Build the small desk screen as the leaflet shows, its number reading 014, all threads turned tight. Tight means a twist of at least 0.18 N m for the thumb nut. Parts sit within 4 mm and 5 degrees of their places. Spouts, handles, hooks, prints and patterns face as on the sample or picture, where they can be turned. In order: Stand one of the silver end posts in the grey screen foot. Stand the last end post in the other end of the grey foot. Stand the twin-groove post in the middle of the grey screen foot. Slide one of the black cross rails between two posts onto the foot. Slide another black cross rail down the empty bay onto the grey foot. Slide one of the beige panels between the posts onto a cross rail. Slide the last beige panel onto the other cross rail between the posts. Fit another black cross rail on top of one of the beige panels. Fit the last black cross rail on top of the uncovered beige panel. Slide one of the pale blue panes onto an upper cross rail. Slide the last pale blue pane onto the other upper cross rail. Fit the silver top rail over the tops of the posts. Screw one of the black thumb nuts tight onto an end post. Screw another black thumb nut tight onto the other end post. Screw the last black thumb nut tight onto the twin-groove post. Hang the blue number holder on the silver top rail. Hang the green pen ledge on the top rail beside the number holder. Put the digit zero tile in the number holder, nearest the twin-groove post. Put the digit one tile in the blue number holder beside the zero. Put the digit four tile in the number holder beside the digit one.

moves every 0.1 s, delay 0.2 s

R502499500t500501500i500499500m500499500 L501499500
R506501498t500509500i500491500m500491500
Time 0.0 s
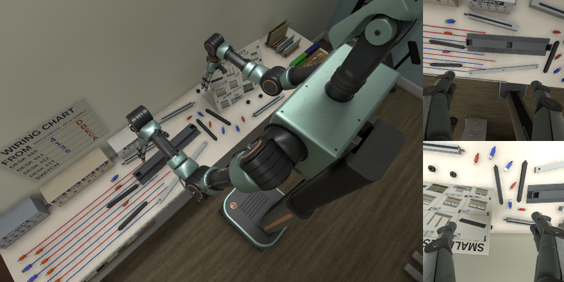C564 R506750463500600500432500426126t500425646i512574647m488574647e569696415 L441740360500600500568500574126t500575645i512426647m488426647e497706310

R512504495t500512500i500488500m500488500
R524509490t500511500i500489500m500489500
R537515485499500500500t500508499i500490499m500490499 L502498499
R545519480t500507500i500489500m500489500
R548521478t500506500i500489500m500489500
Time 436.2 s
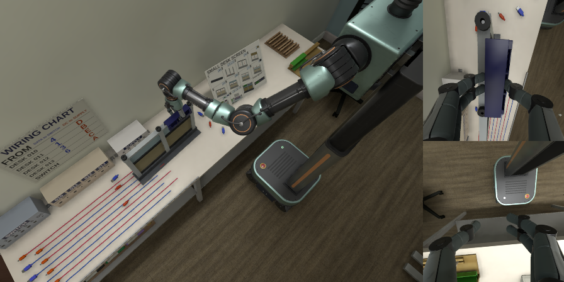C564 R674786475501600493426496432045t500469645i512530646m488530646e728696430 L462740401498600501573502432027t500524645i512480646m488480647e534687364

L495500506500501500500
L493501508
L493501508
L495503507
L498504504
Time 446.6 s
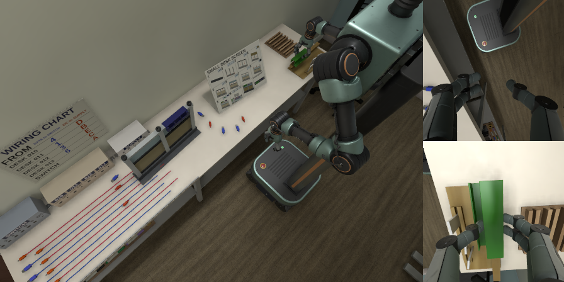C564 R648794555498600502431497572027t500478645i512522646m488522646e691711493 L582786386507600499538496408044t500531645i512470647m488470647e624696331

R479471453
R480474455
R483478462
R488484473
R494491485
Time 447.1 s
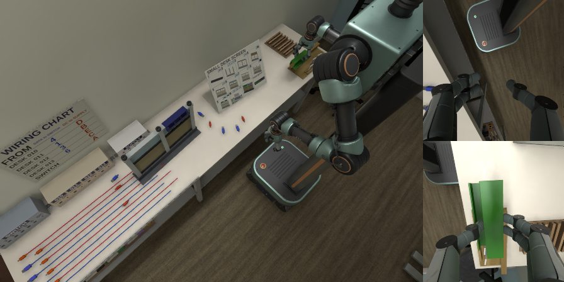C564 R639779534498600502431497572027t500478645i512522646m488522646e696716477 L582786386507600499538496408044t500531645i512470647m488470647e624696331

R498497495
hold
hold
hold
hold
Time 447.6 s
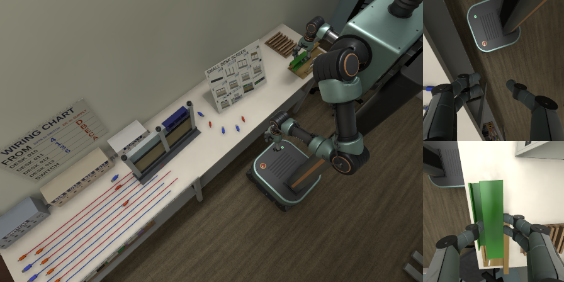C564 R637776528498600502431498572027t500478645i512522646m488522646e694717471 L582786386507600499538496408044t500531645i512470647m488470647e624696331

B500502502
B501508507
B503516515
B504526524
B505534532
B506543539
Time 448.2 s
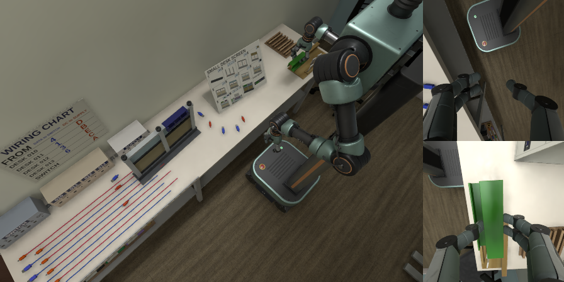C564 R633776527498600501429498571027t500478645i512522646m488522646e690717470 L581786384507600498540496409044t500531645i512470647m488470647e623696329

B507550546
B507556552
B507560556
B508564559
B508568563
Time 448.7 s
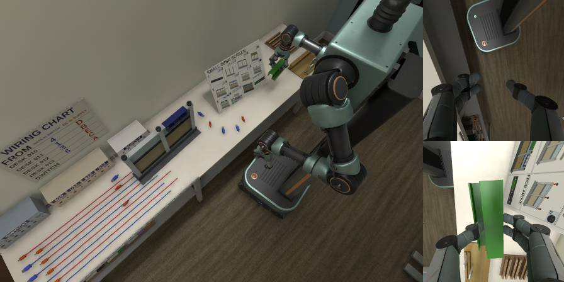C564 R601776511498600501421498561027t500478645i512522646m488522646e661717461 L568786362507600499552496414044t500531645i512470647m488470647e617695311

B508571567
B508573568
B508571567
B508572567
B507568564
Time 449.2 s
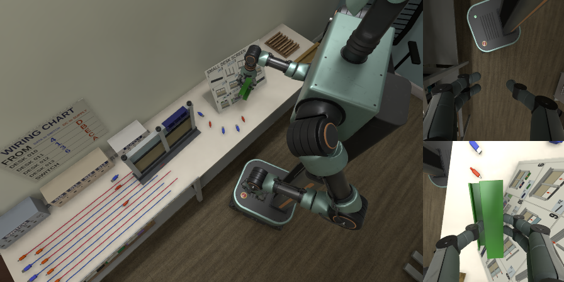C564 R551776475498600501409498541027t500478645i512522646m488522646e622717439 L553786322507600501570496428044t500531645i512470647m488470647e613696283

B507567563
B507562558
B507556552
B507551547
B506543541
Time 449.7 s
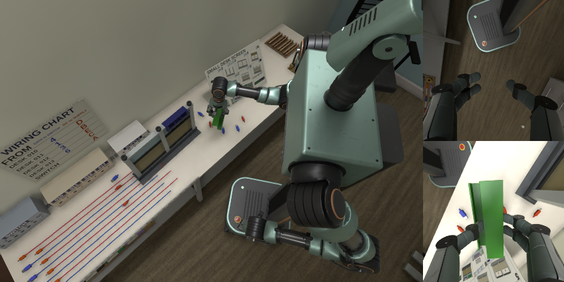C564 R511776425498600500402498519027t500478645i512522646m488522646e588717408 L548786277507600503585496447044t500531645i512470647m488470647e615695254

B505536534
B504528526
B503519518
B502510510
hold
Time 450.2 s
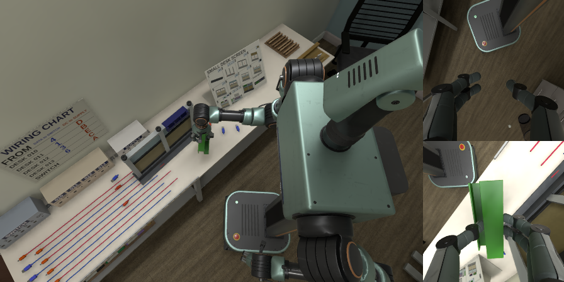C564 R490776386498600500400498503027t500478645i512522646m488522646e571717386 L551786247506600504592496461044t500531645i512470647m488470647e620695237

hold
hold
hold
hold
hold
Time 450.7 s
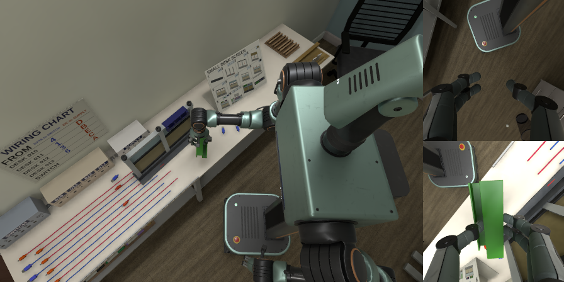C564 R488776383498600500400498501027t500478645i512522646m488522646e569717383 L552786245506600504593496463044t500531645i512470647m488470647e620696235

R494495496500502500500
R487491492500505500500
R474484486500509500500
R465478480500513500500
R459473477500515500500
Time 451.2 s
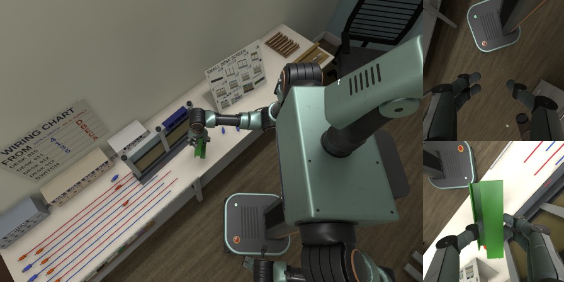C564 R486774381497600500400497504027t500478645i512522646m488522646e566717381 L552786244506600504593496463044t500531645i512470647m488470647e620696235

R456470475500517500500
R457469477500517500500
R457468478500517500500
R457468479500517500500
R457469481500517500500
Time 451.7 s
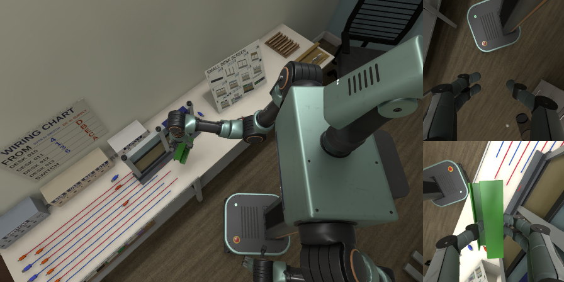C564 R467762371498600500404498528027t500478645i512522646m488522646e545715368 L552786244506600504593496463044t500531645i512470647m488470647e620696235

R455468485501517501500
R454469489501516501500
R458472496500514501500
R464476504499512501500
R473485509500508501500
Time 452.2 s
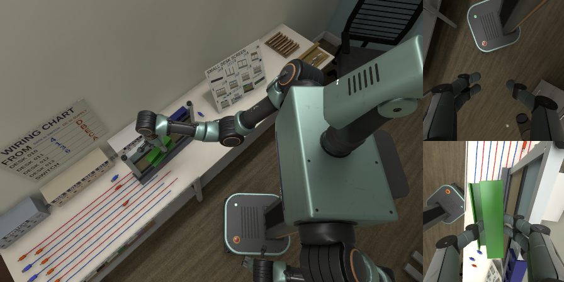C564 R441745360498600502419497558027t500478645i512522646m488522646e520702360 L552786244506600504593496463044t500531645i512470647m488470647e620695235

R483494510500504500500
R492501508
R496502505
R499502502500500501500
R500500501
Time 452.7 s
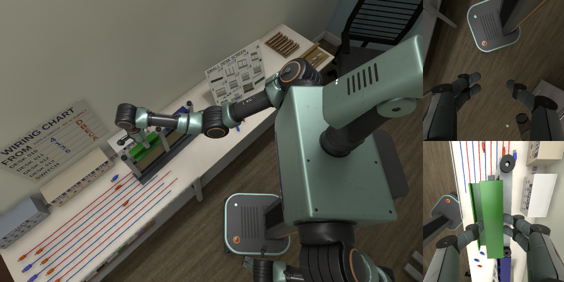C564 R428739363499600502427498568027t500478645i512522646m488522646e508691364 L552786244506600504593496463044t500531645i512470647m488470647e621695235

hold
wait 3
R502499501
hold
R502499501
hold
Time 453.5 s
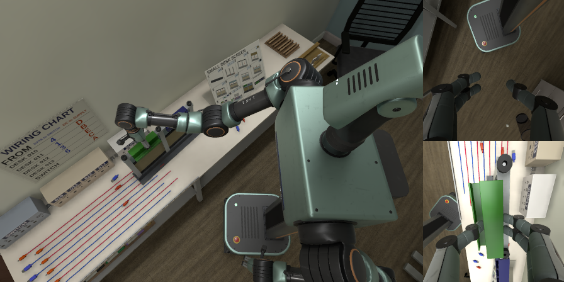C564 R427740364498600502427497568027t500478645i512522646m488522646e507691364 L552786244506600504593496463044t500531645i512470647m488470647e621695235

hold
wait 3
R498500503
R495500507
R493501509
R493502509
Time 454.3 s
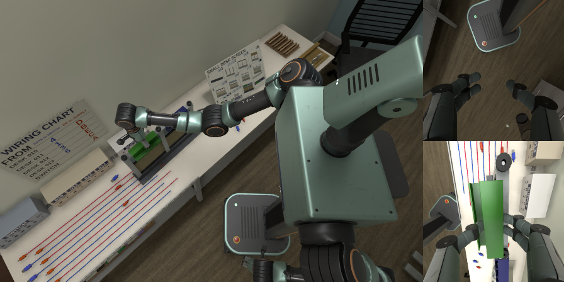C564 R427740364498600502427497568027t500478645i512522646m488522646e507691364 L552786244506600504593496463044t500531645i512470647m488470647e621695235

R495503506
R497504504
R499503503
R499502502
R500503501
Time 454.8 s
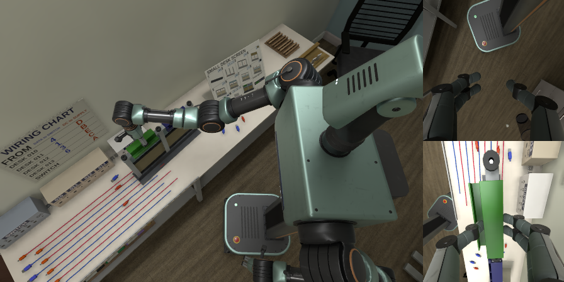C564 R423742368498600502427497568027t500478645i512522646m488522646e504687367 L551786244506600504593496463044t500531645i512470647m488470647e621695235

R501504500
R501504500
R501504500
R501502500
hold
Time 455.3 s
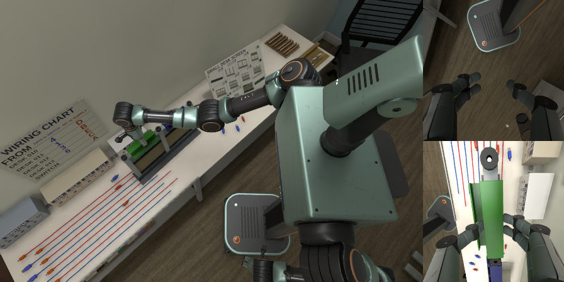C564 R423745368498600502427497568027t500478645i512522646m488522646e504687367 L552786244506600504593496463044t500531645i512470647m488470647e621695235

hold
hold
R502501500
R502503500
R501506500
R501508500
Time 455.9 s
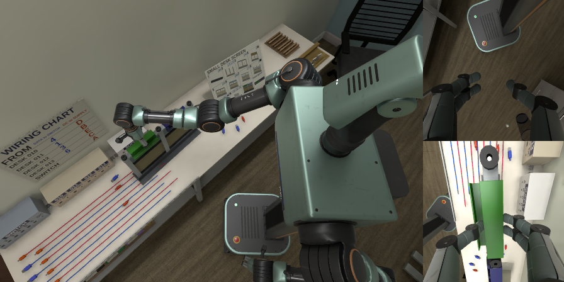C564 R423746368498600502427497568027t500478645i512522646m488522646e504687367 L552786244506600504593496463044t500531645i512470647m488470647e621695235

R501508500
R502508500
R501505501
R501502501
hold
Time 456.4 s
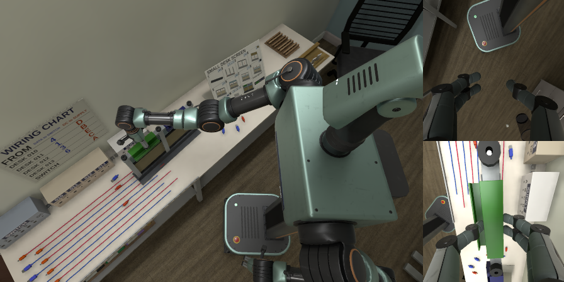C564 R423750368498600502427497568027t500478645i512522646m488522646e504687367 L552786244506600504593496463044t500531645i512470647m488470647e621695235

hold
Rt500508498i500494499m500494499
R502499500t500499500i500499500m500499500
R502498500t500498500i500501500m500501500
Rt500498500i500503500m500503500
Rt500497500i500504500m500504500
R501497500t500494500i500507500m500507500
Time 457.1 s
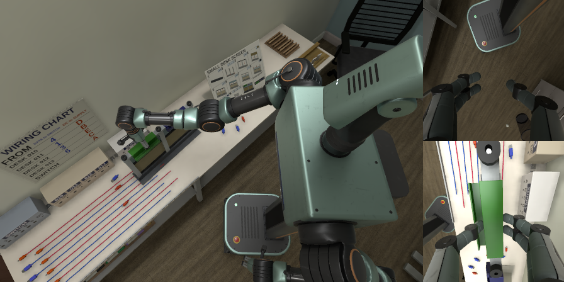C564 R423750368498600502427497568030t500476646i512523647m488523647e504687367 L552786244506600504593496463044t500531645i512470647m488470647e621695235

R501491500i500505500m500505500
R503485500
R511481498
R522481497
R536487495
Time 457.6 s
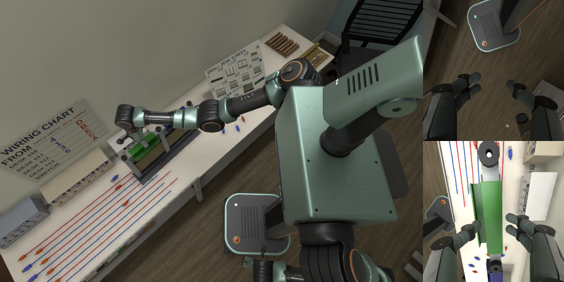C564 R423747368498600502427497568043t500470646i512529647m488529647e504687367 L552786244506600504593496463044t500531645i512470647m488470647e621695235

R549494494500499500500
R554503497
R556508502501499500500
R553512511501499501500
R551516520501499503500
